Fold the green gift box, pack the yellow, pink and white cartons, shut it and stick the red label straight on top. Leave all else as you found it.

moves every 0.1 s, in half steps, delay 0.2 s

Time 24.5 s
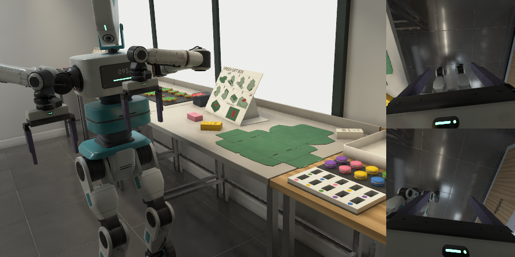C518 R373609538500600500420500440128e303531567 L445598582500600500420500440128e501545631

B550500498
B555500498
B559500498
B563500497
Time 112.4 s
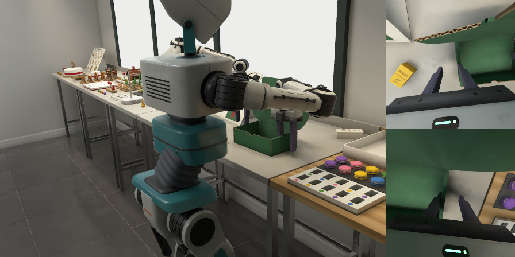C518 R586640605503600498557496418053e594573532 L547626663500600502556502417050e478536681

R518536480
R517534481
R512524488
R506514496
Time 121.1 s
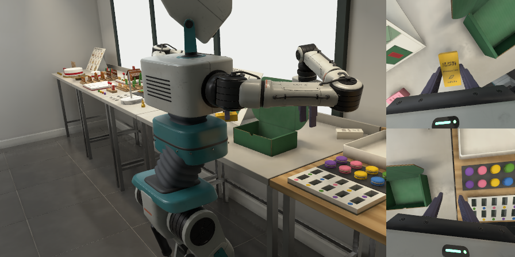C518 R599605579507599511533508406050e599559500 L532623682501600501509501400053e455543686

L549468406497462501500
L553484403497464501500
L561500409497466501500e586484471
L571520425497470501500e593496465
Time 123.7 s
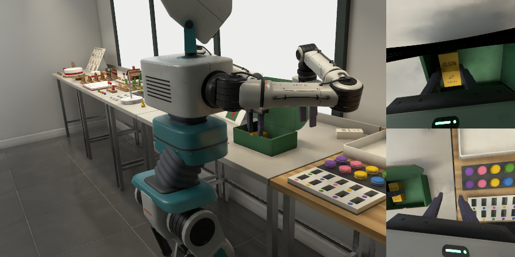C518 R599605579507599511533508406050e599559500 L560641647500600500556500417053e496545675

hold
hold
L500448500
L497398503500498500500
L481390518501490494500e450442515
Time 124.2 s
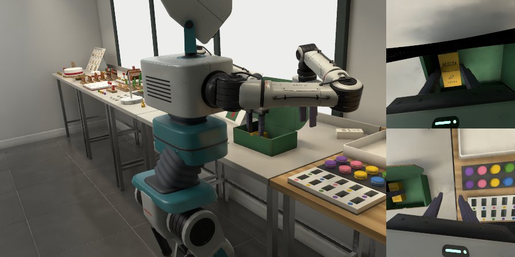C518 R599605579507599511533508406050e599559500 L559640647499600500556500417061e496545675

L460416539501482492500e426452523
L440450565502474495500e412474528
L425480584504470502500e410494529
L420496594505468504500e414506525
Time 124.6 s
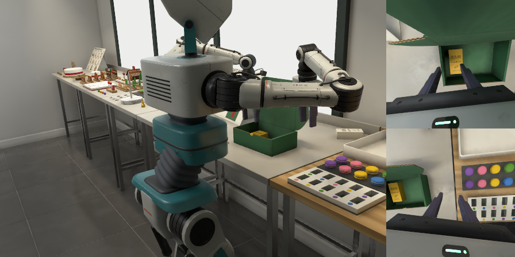C518 R599605579507599511533508406050e599559500 L554619653505600501564498423061e485535678

L421502596505466504500e415508519
L425506598503464503500e419514514
L429506599504464502500e428518509
L432508601504460502500e434520505
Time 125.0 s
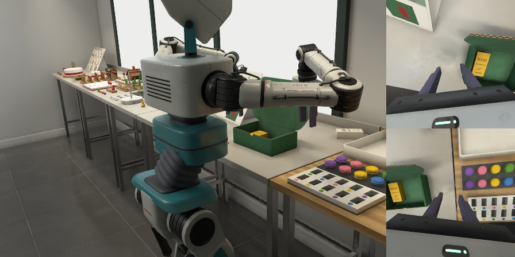C518 R599605579507599511533508406050e599559500 L537618674502600505581501442061e465535684

L435510605502458501500e440518501
L441510607503456499500
L442508608503456499500
L442508608504458502500
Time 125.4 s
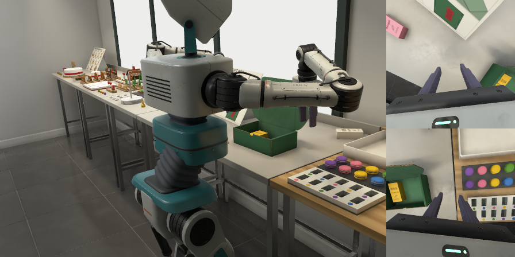C518 R599605579507599511533508406050e599559500 L522620697500600506595501470061e449539685

L442506608505460502500
L442502608505460502500
L441502607506462501500
L438502608508464501500
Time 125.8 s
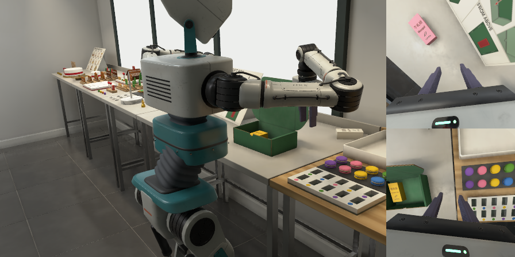C518 R599605579507599511533508406050e599559500 L509621720498600508600502501061e443543685

L439504606508464501500
L444512600507458499500
L452518586506456496500
L472514551505472498500
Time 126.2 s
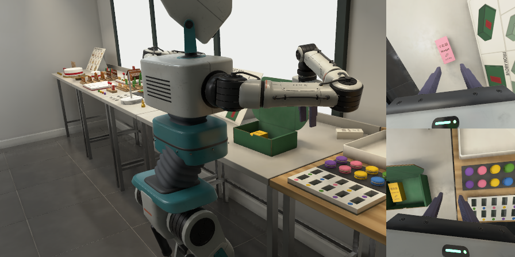C518 R599605579507599511533508406050e599559500 L496622744494599511595502530061e444546686

L493504516504490500500
L504498502
hold
L502504501500500500505
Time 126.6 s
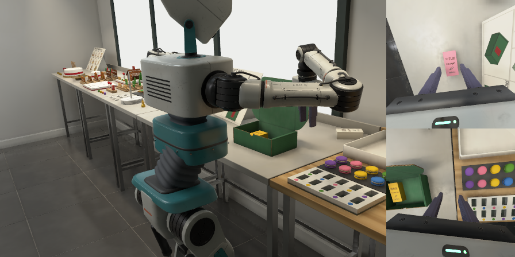C518 R599605579507599511533508406050e599559500 L490624753494599512588500547061e448548686

L498524505
L494546508
L495558506e513514501
L497556503
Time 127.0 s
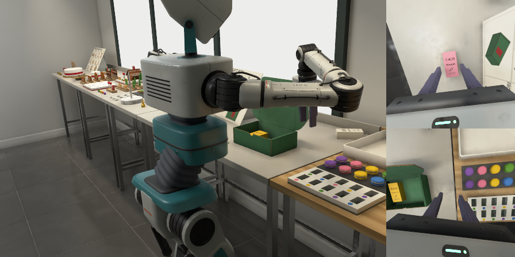C518 R599605579507599511533508406050e599559500 L490628754494599512588500547063e449549687

L500546500
L500538500
L500522500
hold
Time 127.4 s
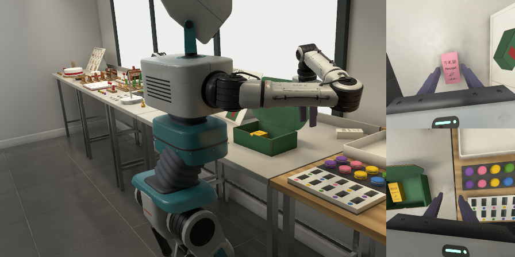C518 R599605579507599511533508406050e599559500 L489639754494599512588500547066e451552687

hold
hold
L500500500500500500497
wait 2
L500500500500500500497
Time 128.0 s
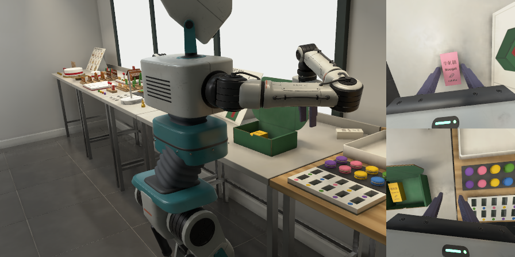C518 R599605579507599511533508406050e599559500 L489641754494599512588500547066e452554687

L500500500500500500497
hold
L500500500500500500497
hold
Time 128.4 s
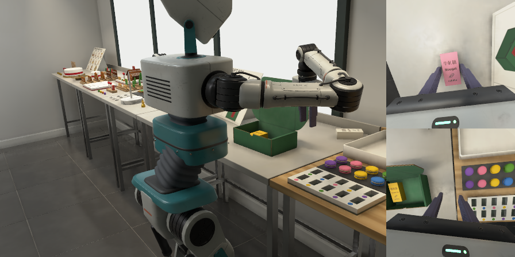C518 R599605579507599511533508406050e599559500 L489641754494599512588500547060e452554687

L500500500500500500497
hold
L500500500500500500497
hold
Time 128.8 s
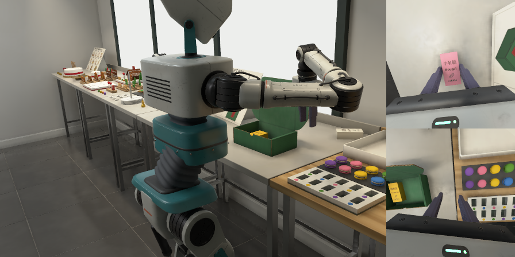C518 R599605579507599511533508406050e599559500 L489641754494599512588500547054e452554687

L500500500500500500497
hold
L500500500500500500497
hold
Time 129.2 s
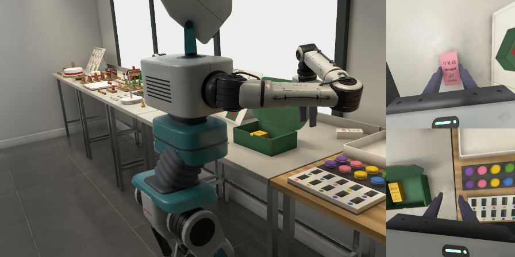C518 R599605579507599511533508406050e599559500 L489641754494599512588500547049e452554687

hold
L500500500500500500497
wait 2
L512470474499514502500
L524442447499530502500
L538444421499532502500
L548466403497530501500
L559480399497528501500e482486496
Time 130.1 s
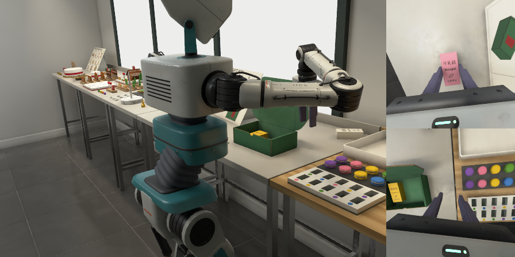C518 R599605580507599511533508406050e599559500 L492635749494599513593501537049e446550686

L562484401496528500500e496486498
L565486400496530500500e511486500
L567488401496532498500
L569486402496534498500
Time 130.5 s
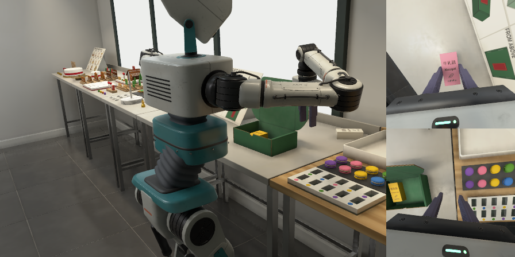C518 R599605579507599511533508406050e599559500 L504629727497599513599502515049e441547685

L568484403496534498500
L564480402498536499500e534484502
L561474400499536497500e539476500
L556468400501534498500
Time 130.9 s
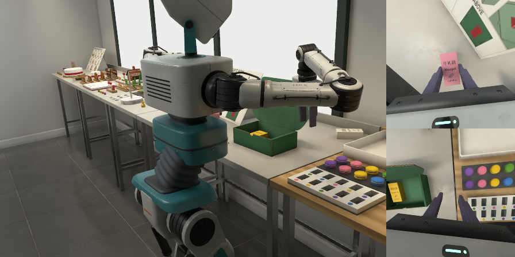C518 R599605579507599511533508406050e599559500 L519626706500599512599501490049e446545686

L552468399500532500500
L549468397497532501500
L549468397497530501500e559472491
L551472398498530499500e566468486
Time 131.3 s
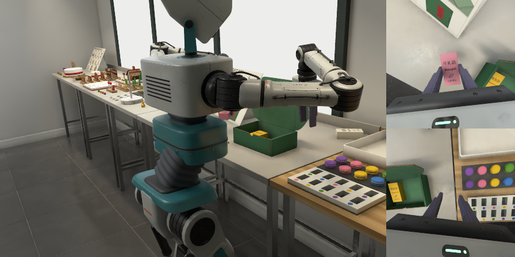C518 R599605579507599511533508406050e599559500 L531620684504599512593501464049e455540686

L555478398498530499500e574474481
L562486401498530499500e583480476
L570492404499530497500e590486471
L576502409499532497500e593494465
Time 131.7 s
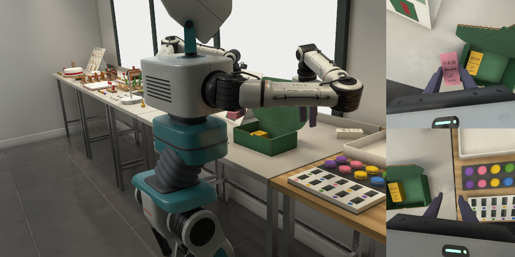C518 R599605579507599511533508406050e599559500 L542614661506599510583501444049e470534683

L580512415502532496500e593502459
L586526427502530496500e590514455
L582534440501526498500e582522456
L551524466499516497500
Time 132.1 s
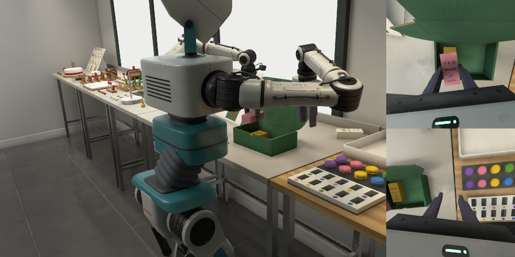C518 R599605579507599511533508406050e599559500 L558614640509599509567500426049e490532675

L518508490499506497500
L501500503
hold
hold
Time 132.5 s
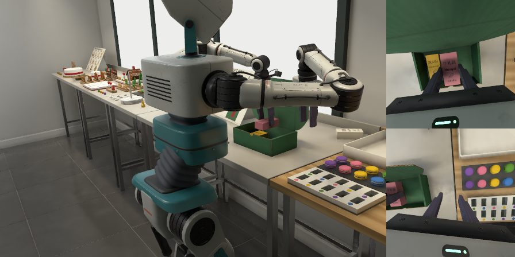C518 R599605579507599511533508406050e599559500 L570619632511599508557500418049e502535668

hold
L499530502
L500564500
L498576499
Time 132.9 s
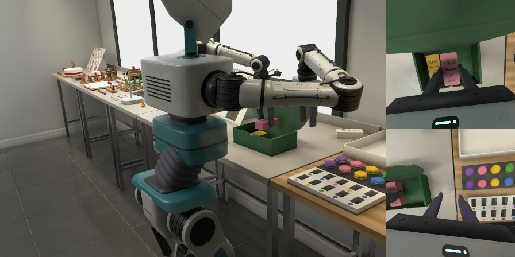C518 R599605579507599511533508406050e599559500 L570620632512599508557500418049e502535668

L500570500e512530497
L500554500
L499538502
L493522510
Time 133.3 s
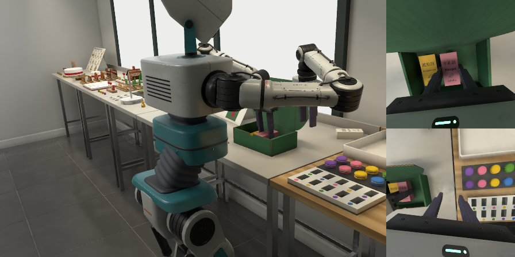C518 R599605579507599511533508406050e599559500 L570636632511599508557500418049e504543668

L487510518
L490504513
L496504505
hold
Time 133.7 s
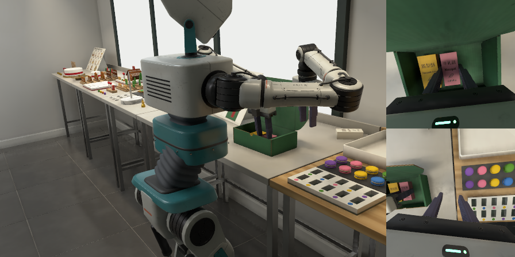C518 R599605579507599511533508406050e599559500 L568640635512599507557500418049e503545670

hold
hold
L500500500500500500507
hold
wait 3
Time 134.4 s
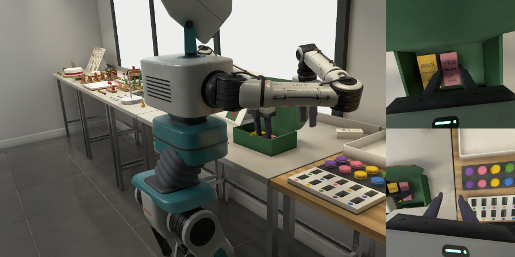C518 R599605579507599511533508406050e599559500 L568640635511599507557500418049e503546670

hold
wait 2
R532506458499518502518 L500462500
R563510414497536503500 L499424502
R576512396496544505500 L500408500501502498500e481448503
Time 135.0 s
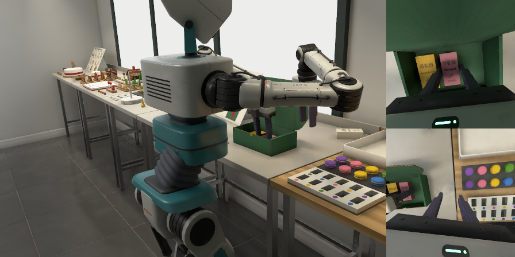C518 R599605579507599511531508405050e599559500 L568640635511599507557500418056e503546670

R574512400497542503500 L496414505502502495500
R573512401495542502500 L480436530507504485500
R573512401495542502500 L462458555513506477500
R573512401496542500500 L453476569513506475500
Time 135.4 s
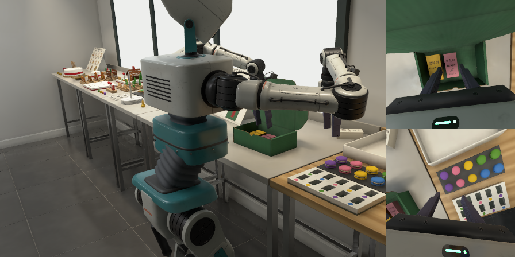C518 R616608556507600506499506400068e595560483 L567621636516598509556499417056e498536671

R573510401494542499500e479490455 L452488573513506475500
R573510401494542499500 L449492574515506476500
R573510401495542498500 L449488574515506476500e382518528
R574512400495544498500 L450486572515506476500e375522518
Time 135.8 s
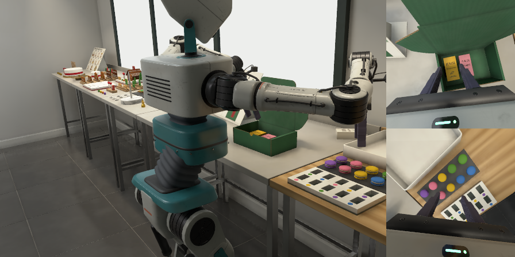C518 R632610534507600500467502405068e590559472 L557616651535592518551497414056e477534681

R574512400495544498500 L449484569516506474500
R573512401495542496500 L450488572516504474500
R573510401494542495500 L451492574515504476500
R573510401494542493500 L451492574514504478500
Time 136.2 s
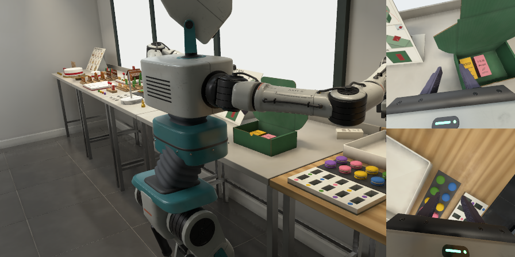C518 R648613512507600495438500421068e587559468 L546612667553581525546497411056e449540685

R570510409496538494500 L453492571516504479500
R543506443495522496500e510494516 L469494543510502487500
R516502483497508497500e503490503 L489500515
Re499496497
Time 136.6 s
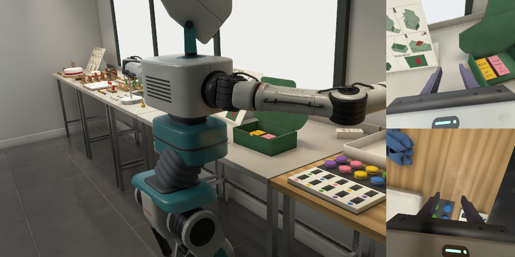C518 R662615491507599490418500443068e589559470 L535611682567568532543500410056e420554679

hold
L500498500
hold
hold
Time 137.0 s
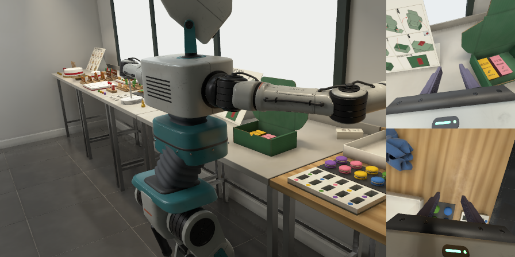C518 R663615491508599489417500444068e589558470 L535611683567567532543500410056e417556677

R500498500
hold
hold
hold
B500500503
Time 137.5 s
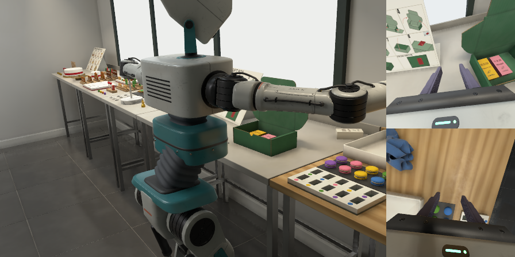C518 R663615491508599489417500444068e589558470 L535611683567567532543500410056e417556677

B501500511
B501500522
R498500504 L499500502 B502500534
R498498504 L497500501 B503500545
R501498503 B503500554
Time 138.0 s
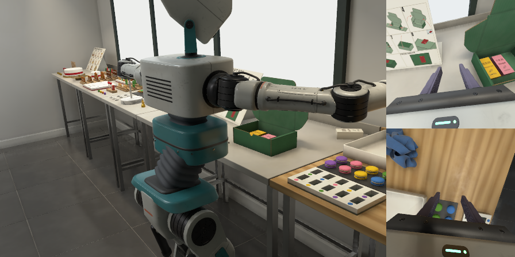C518 R665615497508599489419500441068e592558474 L531611685565567534546500411056e413556675

R501500503 B504500562
R499500502500498500500 L497500501 B504500568
B504501573
B504501576
